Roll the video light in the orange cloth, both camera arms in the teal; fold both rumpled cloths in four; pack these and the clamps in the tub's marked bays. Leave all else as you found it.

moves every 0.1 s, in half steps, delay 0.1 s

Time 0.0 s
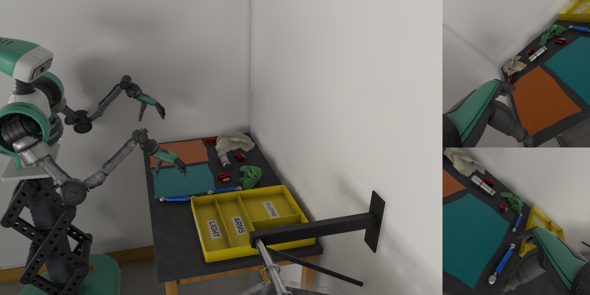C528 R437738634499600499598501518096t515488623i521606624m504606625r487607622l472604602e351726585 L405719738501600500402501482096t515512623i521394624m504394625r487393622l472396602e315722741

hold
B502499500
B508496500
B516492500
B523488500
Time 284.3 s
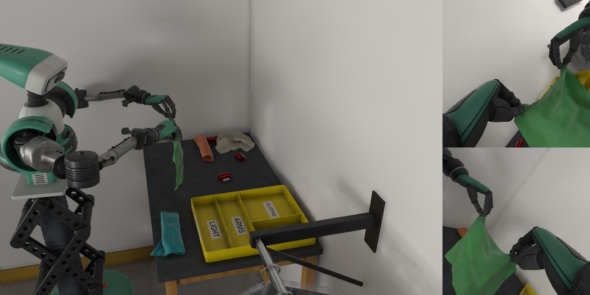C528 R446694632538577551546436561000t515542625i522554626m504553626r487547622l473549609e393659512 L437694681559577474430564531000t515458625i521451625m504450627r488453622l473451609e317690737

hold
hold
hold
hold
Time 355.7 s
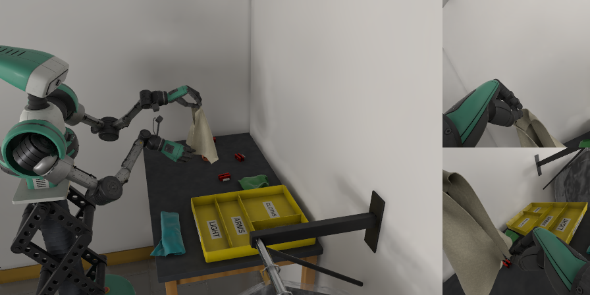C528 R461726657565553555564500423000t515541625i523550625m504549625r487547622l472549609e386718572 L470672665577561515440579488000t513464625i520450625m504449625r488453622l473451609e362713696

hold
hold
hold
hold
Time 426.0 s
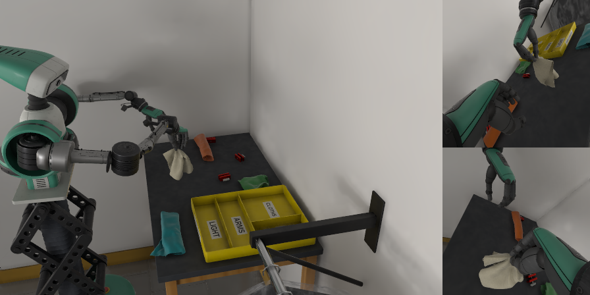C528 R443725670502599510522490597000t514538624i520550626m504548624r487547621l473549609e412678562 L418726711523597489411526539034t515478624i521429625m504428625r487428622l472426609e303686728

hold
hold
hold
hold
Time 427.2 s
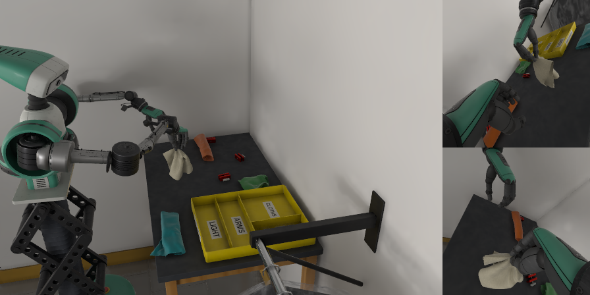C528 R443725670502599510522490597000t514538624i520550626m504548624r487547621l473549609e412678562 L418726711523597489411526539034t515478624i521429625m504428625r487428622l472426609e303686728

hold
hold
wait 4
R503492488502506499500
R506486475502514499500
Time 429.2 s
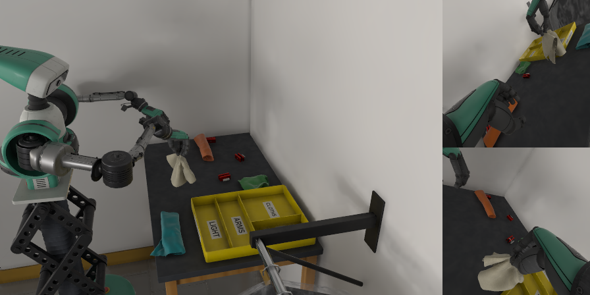C528 R450715639510599510571486570000t514539624i520550626m504547624r487547621l473549609e411672533 L418726711523597489411526539034t515478624i521429625m504428625r487428622l472426609e303687728

R508494431500530500500
R508496431499528498500
R508498434499528498500
R508498434498530501500
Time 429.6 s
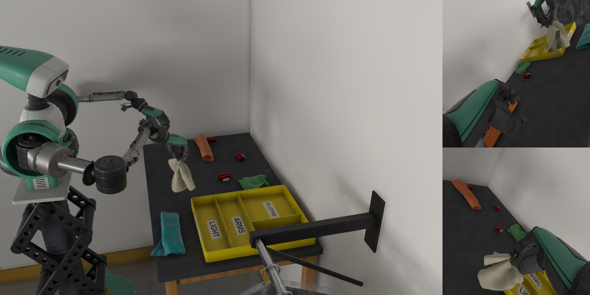C528 R452714625512599508583486553000t515539624i520550626m504547624r487547621l473549609e408672523 L418726711523597489411526539034t515478624i521429625m504428625r487428622l472426609e303687728

R506500435498530501500e485492466
R506500438498530501500
R504500442500528500500
R503500448500524500500
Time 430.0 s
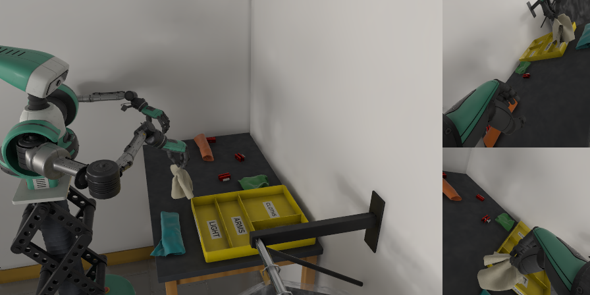C528 R453714613513599505592486537000t515539624i520551626m504547624r487547621l473549609e405671516 L418726711523597489411526539034t515478624i521429625m504428625r487428622l472426609e303686728

R500500457500520500500
R502500469498516501500
R500498483
R501498494
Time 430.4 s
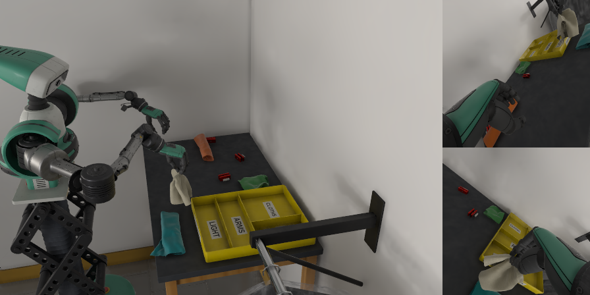C528 R454714602514599503597486520000t515539624i520551626m504547624r487547621l473549609e402671512 L418726711523597489411526539034t515478624i521429625m504428625r487428622l472426609e303686728

hold
hold
hold
hold
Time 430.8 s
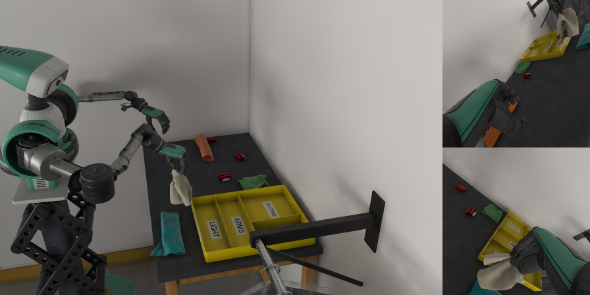C528 R454714601514599502597486520000t515539624i520551626m504547624r487547621l473549609e402671512 L418726711523597489411526539034t515478624i521429625m504428625r487428622l472426609e303686728

B503499500
B510498500
B518497500
B524496501
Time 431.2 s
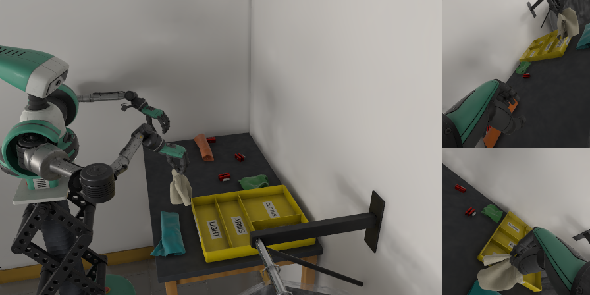C528 R454713601514599502597486520000t515539624i520551626m504547624r487547621l473549609e404671512 L418726711524597489412526539034t515478624i521429625m504428625r487428622l472426609e304686727

B530495501
B535494501
B540493501
B542492501
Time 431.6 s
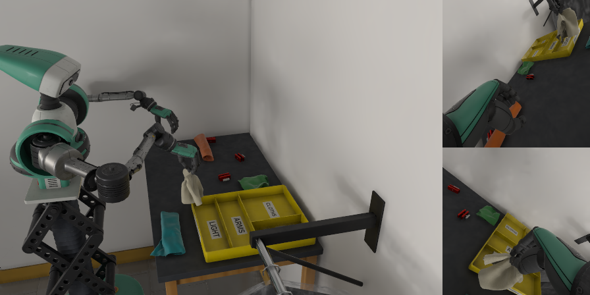C528 R467713602514599502597486520000t515539624i520551626m504547624r487547621l473549609e415671512 L430726712523597489411526539034t515478624i521429625m504428625r487428622l472426609e315687728

B544492501
B543492501
B542492501
B540493501
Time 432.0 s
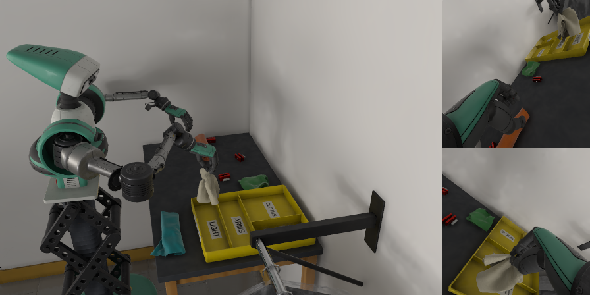C528 R485714602514599502597486520000t515539624i520551626m504547624r487547621l473549609e434671512 L448726712523597490411526538034t515478624i521429625m504428625r487428622l472426609e333686728

B537494501
B532495501
B525495501
B519496500
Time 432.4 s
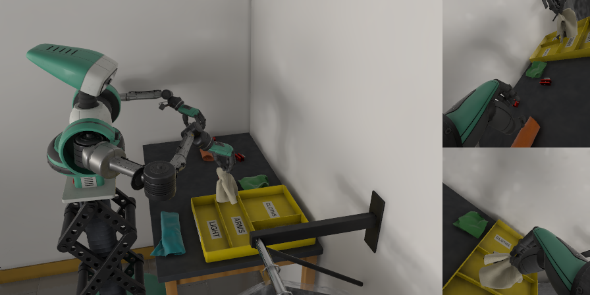C528 R500714603514599502597486520000t515539624i520551626m504547624r487547621l473549609e449671513 L464726713523597490411525538034t515478624i521429625m504428625r487428622l472426609e348686728

B512498500
hold
hold
hold
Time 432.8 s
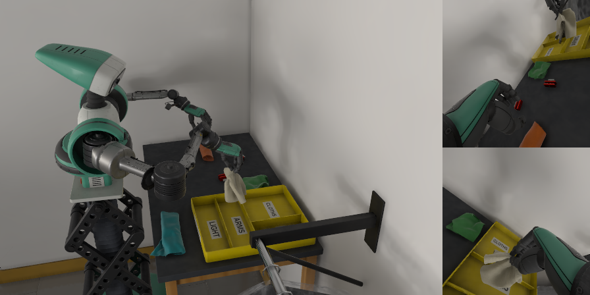C528 R506714603513599502597486520000t515539624i520551626m504547624r487547621l473549609e455671513 L469726713523597490411525538034t515478624i521429625m504428625r487428622l472426609e353686728

hold
hold
hold
hold
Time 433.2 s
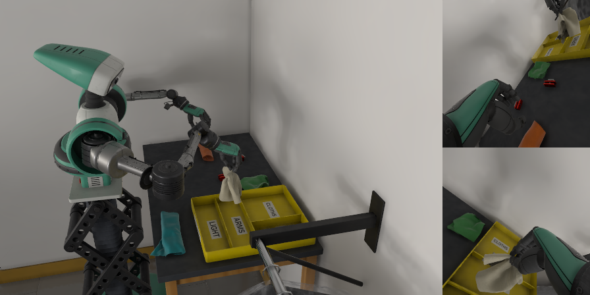C528 R505713603514599502597486521000t515539624i520551626m504547624r487547621l473549609e455671513 L468726713523597490411526538034t515478624i521429625m504428625r487428622l472426609e353686728

hold
hold
hold
hold
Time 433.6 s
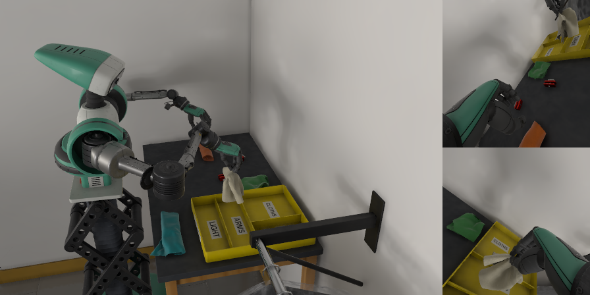C528 R506714603514599502597486520000t515539624i520551626m504547624r487547621l473549609e455671513 L469726713523597490411526538034t515478624i521429625m504428625r487428622l472426609e353686728

hold
hold
hold
hold
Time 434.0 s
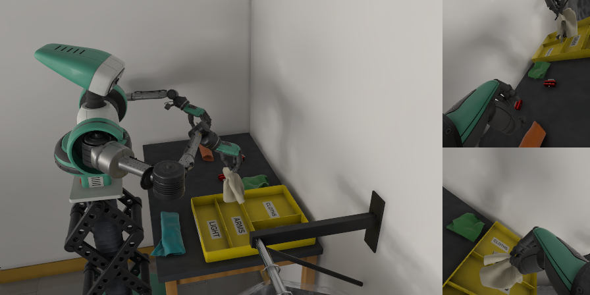C528 R506714603514599502597486520000t515539624i520551626m504547624r487547621l473549609e455671513 L469726713523597490411526538034t515478624i521429625m504428625r487428622l472426609e353686728

hold
hold
hold
hold
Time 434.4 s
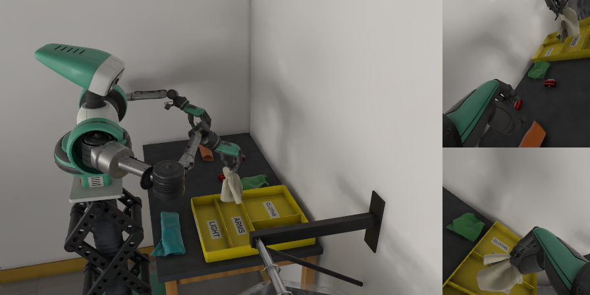C528 R505714603514599502597486520000t515539624i520551626m504547624r487547621l473549609e455671513 L469726713523597490411526538034t515478624i521429625m504428625r487428622l472426609e353686728

hold
hold
hold
hold
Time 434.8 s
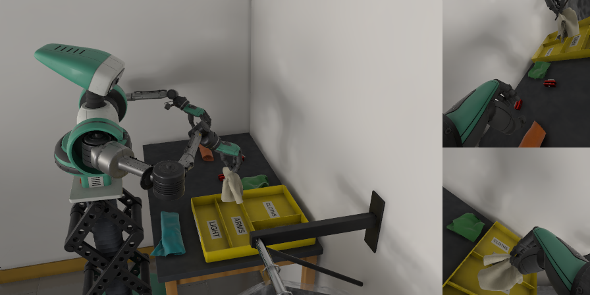C528 R505714603514599502597486520000t515539624i520551626m504547624r487547621l473549609e455671513 L469726713523597490411526538034t515478624i521429625m504428625r487428622l472426609e353686728

hold
hold
hold
hold
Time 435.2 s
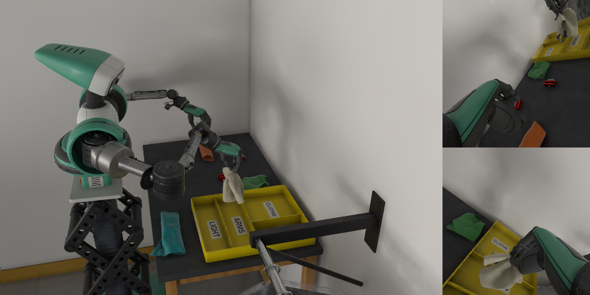C528 R506714603514599502597486520000t515539624i520551626m504547624r487547621l473549609e455671513 L469726713523597490411526538034t515478624i521429625m504428625r487428622l472426609e353686728

hold
hold
hold
hold
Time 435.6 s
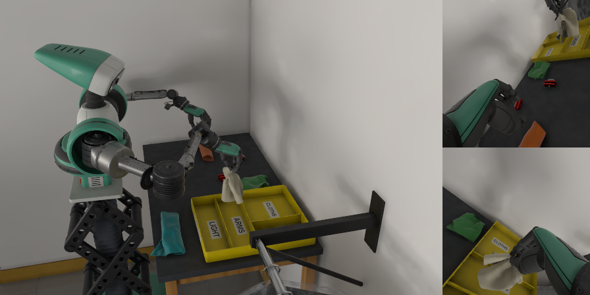C528 R506714603514599502597486520000t515539624i520551626m504547624r487547621l473549609e455671513 L469726713523597490411526538034t515478624i521429625m504428625r487428622l472426609e353686728

hold
hold
hold
hold
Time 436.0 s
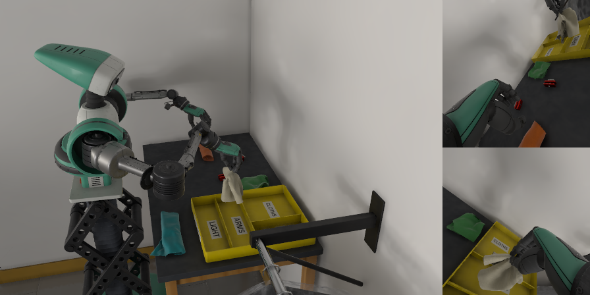C528 R506714603514599502597486520000t515539624i520551626m504547624r487547621l473549609e455671513 L469726713523597490411526538034t515478624i521429625m504428625r487428622l472426609e353686728

hold
hold
hold
hold
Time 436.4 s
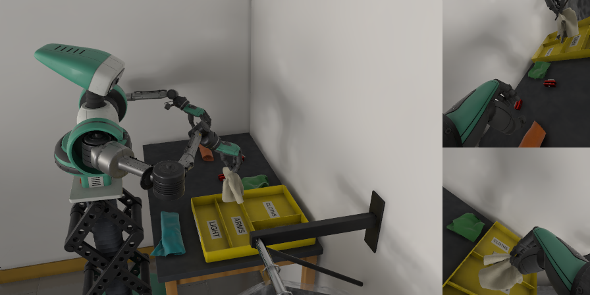C528 R506714603514599502597486520000t515539624i520551626m504547624r487547621l473549609e455671513 L469726713523597490411526538034t515478624i521429625m504428625r487428622l472426609e353686728

hold
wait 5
R496512498500502500500
R492524493
R491538492500504503500
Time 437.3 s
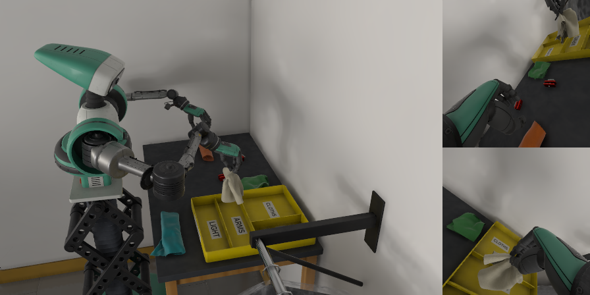C528 R505715603514599502597486520000t515539624i520551626m504547624r487547621l473549609e455671513 L469726713523597490411526538034t515478624i521429625m504428625r487428622l472426609e353686728

R494546492501506504500
R501552494501506504500
R508550497500506503500
R517546500500504503500
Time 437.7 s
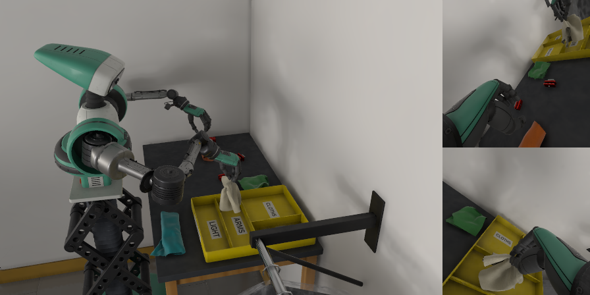C528 R505725602511599502598488516000t515539624i520551626m504547624r487547621l473549609e454675513 L469726713523597490411526538034t515478624i521429625m504428625r487428622l472426609e353686728

R522542503
R531538504500502503500e509508518
R536534505
R543530508
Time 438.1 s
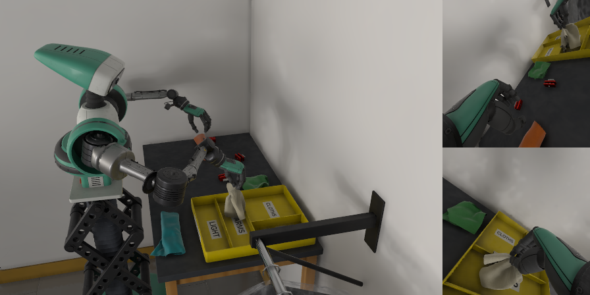C528 R510733602509600501599491514000t515539624i520551626m504547624r487547621l473549609e455678515 L469726713523597490411526538034t515478624i521429625m504428625r487428622l472426609e353686728

R543530508
R542530509500500500500
R542530509
R542530509
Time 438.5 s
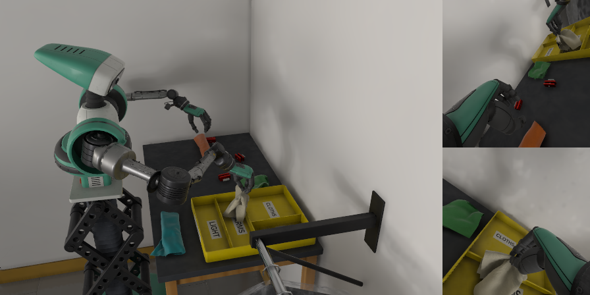C528 R518739604509600501599491514000t515539624i520551626m504547624r487547621l473549609e457680520 L469726713523597490411526538034t515478624i521429625m504428625r487428622l472426609e353686728

R540530507500500500500
R540530507
R542530509e510506530
R542528509
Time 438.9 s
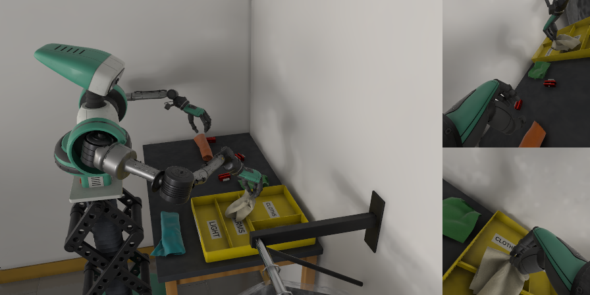C528 R527746605508600501599492514000t515539624i520551626m504547624r487547621l473549609e459683526 L469726713523597490411526538034t515478624i521429625m504428625r487428622l472426609e353686728

R542526509
R538526507
R533522508
R528518507
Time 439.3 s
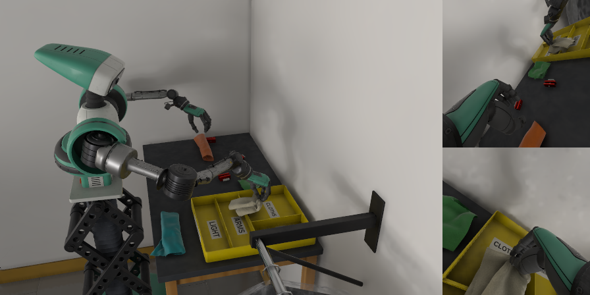C528 R535752607508600501599492515000t515539624i520551626m504547624r487547621l473549609e461685532 L469726713523597490411526538034t515478624i521429625m504428625r487428622l472426609e353686728

R521512504
R511508502
R504502499
hold
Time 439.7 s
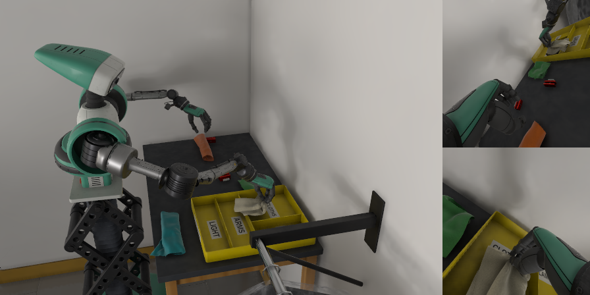C528 R539754608508600501599492514000t515539624i520551626m504547624r487547621l473549609e461687536 L469726713523597490411526538034t515478624i521429625m504428625r487428622l472426609e353686728

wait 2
R508502501502498499500
R518506504500496497500
R525510506500494497500
R530512507500494497500
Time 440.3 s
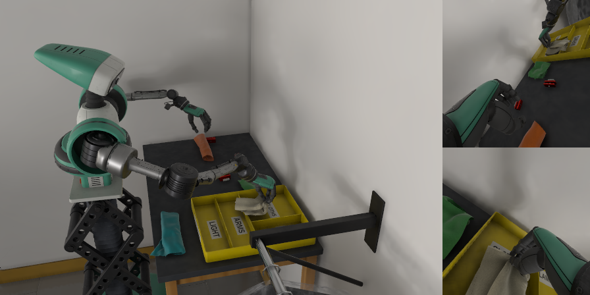C528 R540754608509600502598491515000t515539624i520551626m504547624r488547621l473549609e461687537 L469726713523597490411526538034t515478624i521429625m504428625r487428622l472426609e353686728

R532514506500494497500
R532516506500494497500
R532518506500492497500
R532518506502492496500
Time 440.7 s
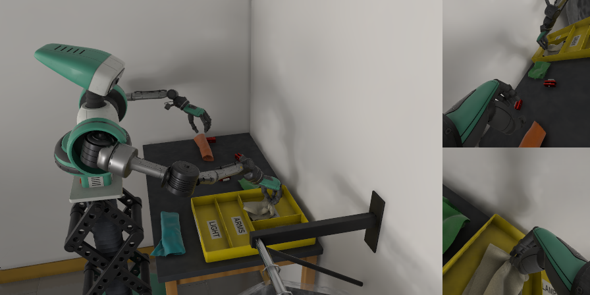C528 R547757610510599502597489520000t515539624i520551626m504547624r487547621l473549609e462688543 L469726713523597490411526538034t515478624i521429625m504428625r487428622l472426609e353686728

R532518506501492494500
R529518506501492494500
R524514505502494496500
R517510502500496497500
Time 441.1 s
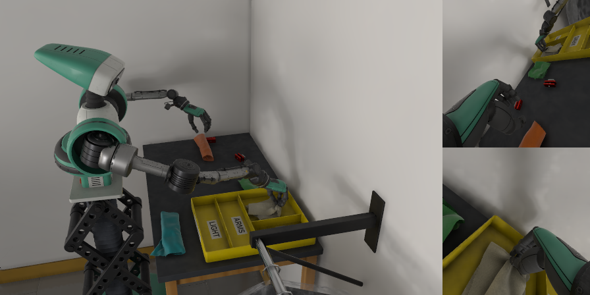C528 R552761611512599503596487525000t515539624i520551626m504547624r488547621l473549609e462690550 L469726713523597490411526538034t515478624i521429625m504428625r487428622l472426609e353686728

R508506501
hold
hold
hold
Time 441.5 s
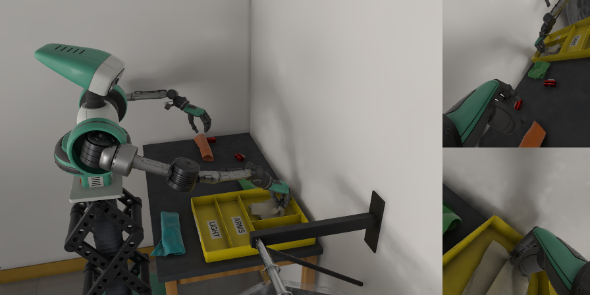C528 R555763611514599504595486528000t515539624i520551626m504547624r488547621l473549609e461691554 L469726713523597490411526538034t515478624i521429625m504428625r487428622l472426609e353686728

R499500498t502514494i500489495m500499499r500502501l499502500
Rt501503498i501500499m500508501r499509501l499507501
R497498500500498500500t500491500i501514501m500516501r499517501l499517501
R497498500t500487501i499517501m500514500r500518500l500518500
R497496500t500486501i499515499m500513500l501512499
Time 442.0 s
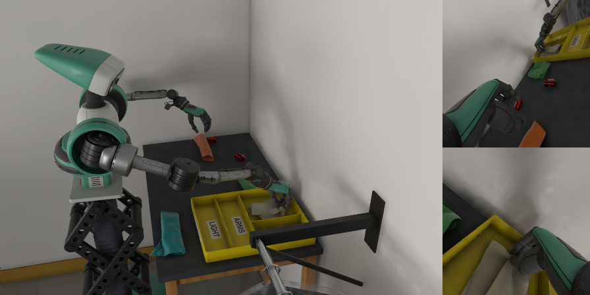C528 R555763611514599504595486528002t515538623i521554626m504555625r487556622l472557610e461691553 L469726713523597490411526538034t515478624i521429625m504428625r487428622l472426609e353686728

R496498498t500493501i500507499r501506499l501507499
R496498498
R497498500
R496498501r500501500
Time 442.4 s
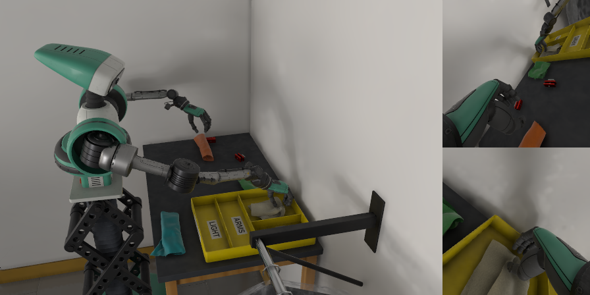C528 R554763611514599504595486528028t515525625i521569625m504568625r488568621l473570609e461691552 L469726713523597490411526538034t515478624i521429625m504428625r487428622l472426609e353686728

hold
hold
hold
R496482498e505486486
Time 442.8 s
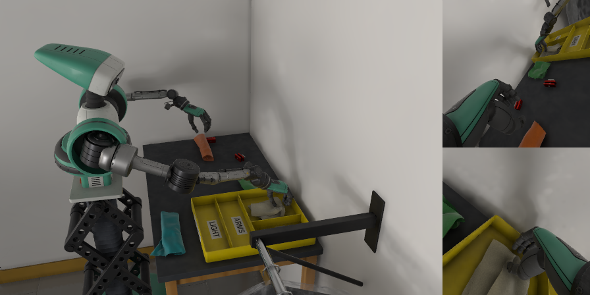C528 R554762611514599504595486528028t515525625i521569625m504568625r488569621l473571609e461691551 L469726713523597490411526538034t515478624i521429625m504428625r487428622l472426609e353686728

R494464495e507478472
R488450491501502502500e507472460
R483448488
R477446482500498503500
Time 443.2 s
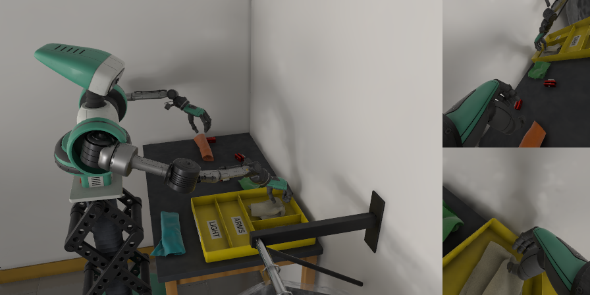C528 R553757610514599504595486528028t515525625i521569625m504568625r488569621l473571609e462688546 L469726713523597490411526538034t515478624i521429625m504428625r487428622l472426609e353686728

R473450478500494503500
R470456473500492503500
R465460466500492503500
R460464460498492504500
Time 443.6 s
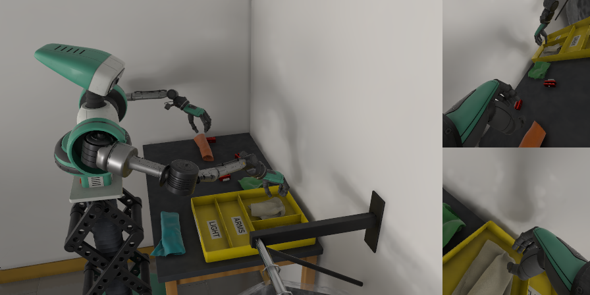C528 R547747606512599504594487530028t515525625i521569625m504568625r488569621l473571609e462683535 L469726713523597490411526538034t515478624i521429625m504428625r487428622l472426609e353686728

R458470457498494504500
R462480463500494503500
R471488472500496503500
R484494485
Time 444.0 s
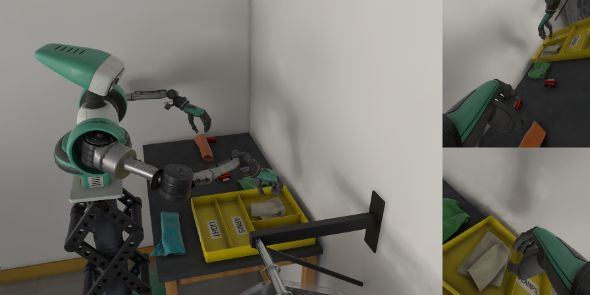C528 R539740598511599504593488535028t515525625i521569625m504568625r488569621l473571609e458680522 L469726713523597490411526538034t515478624i521429625m504428625r487428622l472426609e353686728

hold
hold
hold
R497500500500492500500t500498499i500502500m500503500r500503500l500502500
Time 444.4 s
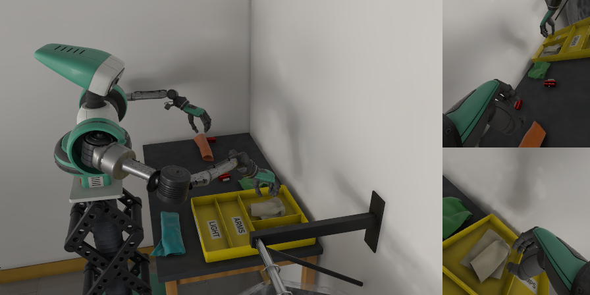C528 R537740596510599504593489536028t515525625i521569625m504568625r488569621l473571609e457679520 L469726713523597490411526538034t515478624i521429625m504428625r487428622l472426609e353686728

R493500500500482500500e498488491
R490502500500474500500t500498500r500502500l500502500
R488504501501468502500
R488508501500466503500
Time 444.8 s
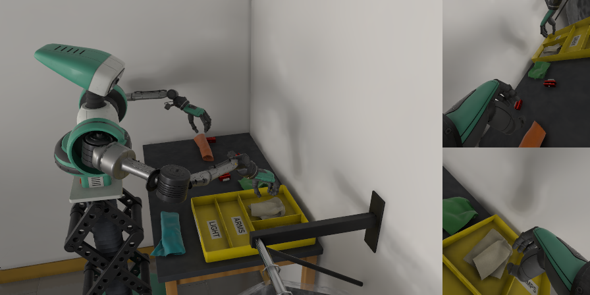C528 R536740596509599505589490545032t515523624i521570625m504571625r488572621l473573609e457678518 L469726713523597490411526538034t515478624i521429625m504428625r487428622l472426609e353687728

R488508501498466501500
R487508502500466500500
R488510501500466500500
R488512501500464500500
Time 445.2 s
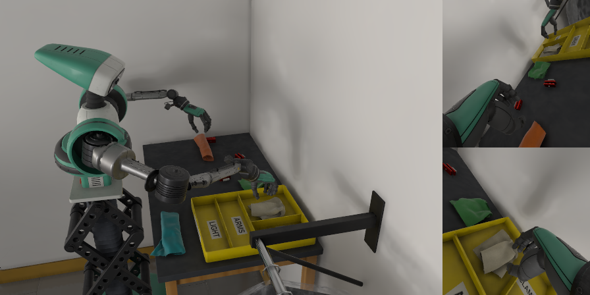C528 R533742597507600506575491565033t515523624i521571625m504571625r488572621l473573609e456678517 L469726713523597490411526538034t515478624i521429625m504428625r487428622l472426609e353687728

R490514503498464501500
R490516503498466501500
R490518503498466501500
R491520502500464500500
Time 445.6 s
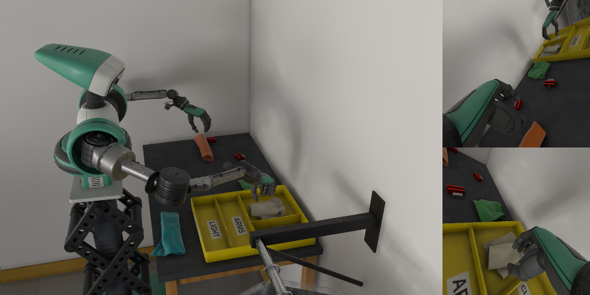C528 R531745598504600507557492582033t515523624i521571625m504571625r488572621l473573609e456680518 L469726713523597490411526538034t515478624i521429625m504428625r487428622l472426609e353687728

R490524503500464500500
R490530503499466498500
R491534502497466500500
R493534500497468500500
